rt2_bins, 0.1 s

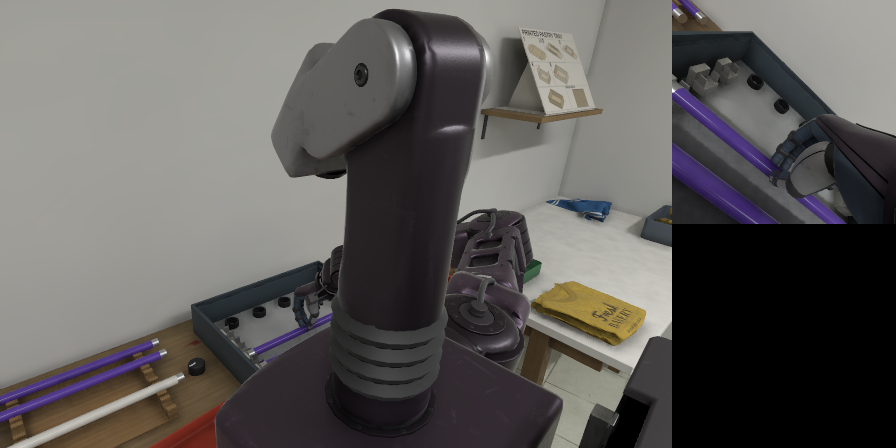R 489 -351 48, 2 1 -100, 100 -8 2, 4, tips 12 32 104, 20 48 105, 6 49 104, -9 34 52, -18 33 47. Base. Camera -77 179 591, 63 -68 -38, -72 -69 4

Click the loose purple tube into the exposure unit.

0 128 128 128 128 128 128 255 128 128 128 128 128 128 128 128 128 128 128 128 128 128 128 128 128 128
